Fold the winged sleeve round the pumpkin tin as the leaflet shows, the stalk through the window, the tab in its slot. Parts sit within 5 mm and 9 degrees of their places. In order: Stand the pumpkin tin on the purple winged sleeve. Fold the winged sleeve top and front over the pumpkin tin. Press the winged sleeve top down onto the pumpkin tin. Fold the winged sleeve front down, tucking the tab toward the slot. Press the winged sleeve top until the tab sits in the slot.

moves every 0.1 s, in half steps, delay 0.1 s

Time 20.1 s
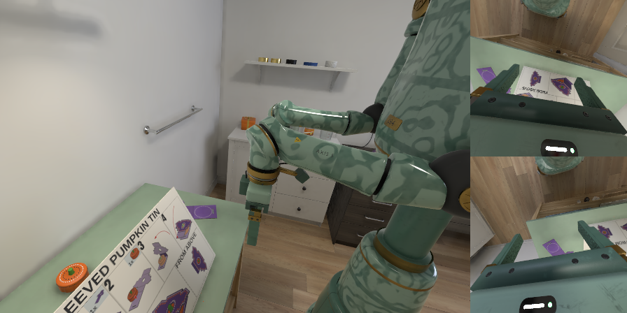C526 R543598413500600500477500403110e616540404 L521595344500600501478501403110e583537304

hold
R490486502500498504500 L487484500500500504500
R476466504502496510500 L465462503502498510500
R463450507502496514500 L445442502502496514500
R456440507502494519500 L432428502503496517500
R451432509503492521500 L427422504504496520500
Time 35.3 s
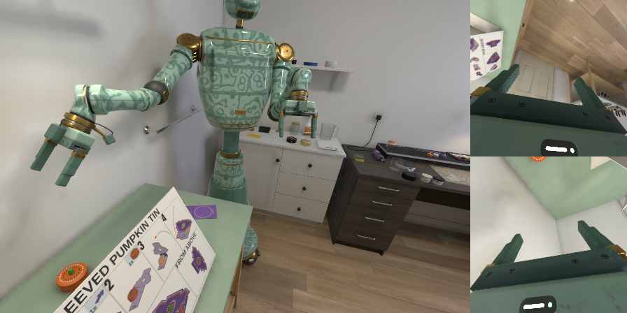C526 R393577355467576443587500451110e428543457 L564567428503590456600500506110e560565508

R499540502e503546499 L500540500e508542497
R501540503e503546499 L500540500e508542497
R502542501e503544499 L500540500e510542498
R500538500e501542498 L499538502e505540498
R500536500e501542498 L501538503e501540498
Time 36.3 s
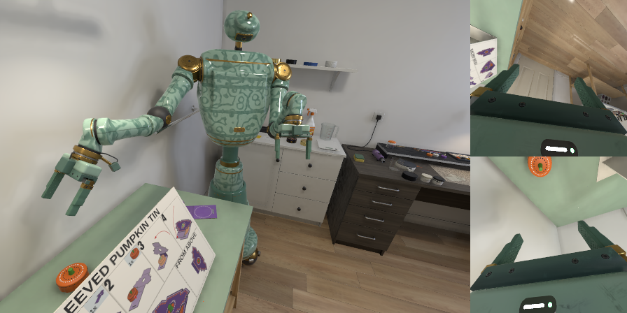C526 R393601355467576443587500451110e430567456 L564591427503590456600500506110e562589507

R499540502e504546497 L500540500e497542496
R500538500e505546498 L500538500e495542496
R500532500e505546498 L499532502e492540494
R499524502e504546495 L499526502e486536488
R499518502e506534496 L500518500e489526490
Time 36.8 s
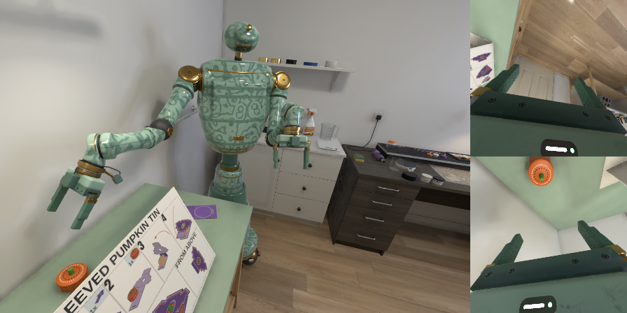C526 R393611355468575443587500451110e431580456 L564601428503590456600500506110e561600506

Re505516498 L500510500e495512496
R502500501 Le500502500
hold
hold
hold
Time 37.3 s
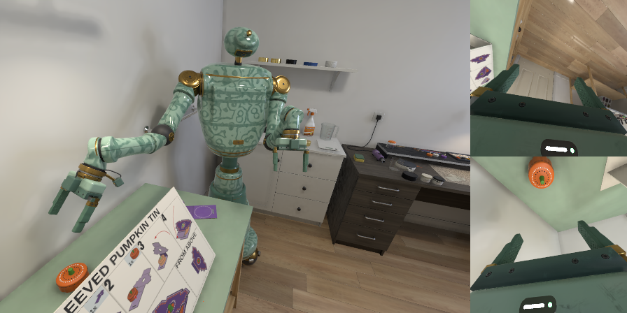C526 R393613355467575443587500451110e432584455 L564604428503590456600500506110e559604505

L499500502
R499502502 L501502503
R499510502e504512497 L501510503e503510499
R500524500e508528497 L500524500e499526497
R503538499e509544495 L501538498e495538496
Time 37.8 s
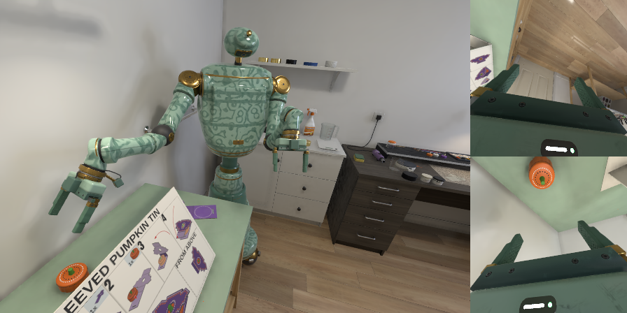C526 R392615355467575443587500451110e432585455 L564605428503590456600500506110e560605505

R500548500e508550497 L500548500e501546498
R499554502e508550497 L499554502502500501500e519550503
R500546500e506546496 L500546500e522546500
R500540500e506546496 L502540501e513542497
R500538500e506546496 L500540500e504544497
